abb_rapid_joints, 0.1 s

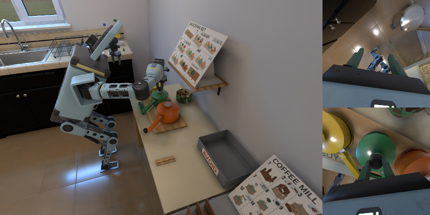R joints 126 30 -83 87 -88 99 22, 571 -157 908, 1 -1 -100, 57 -82 1, 32. L joints 126 99 -71 136 106 -106 -100, 299 424 935, -1 0 -100, 66 -75 -1, 70. Torso joints 314. Base. Camera 231 -1246 1602, 24 75 -62, 95 -31 -1
T_ROB_R: MoveAbsJ [126.2,30.4,-82.9,87.2,-88.2,98.9,22.0], vmax, fine, tool0;
T_ROB_R: g_MoveTo 31.7;
T_ROB_L: MoveAbsJ [125.8,99.2,-71.2,135.9,105.7,-105.7,-99.8], vmax, fine, tool0;
T_ROB_L: g_MoveTo 70.3;
Set_torso [313.7];
Set_base [0.0,0.0,0.0];

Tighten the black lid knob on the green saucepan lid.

T_ROB_R: MoveAbsJ [125.5,30.4,-83.0,87.5,-88.8,98.5,51.7], vmax, fine, tool0;
T_ROB_R: g_MoveTo 22.2;
T_ROB_L: MoveAbsJ [125.8,99.0,-71.2,135.8,105.6,-105.7,-99.7], vmax, fine, tool0;
Set_base [-0.1,0.0,0.0];
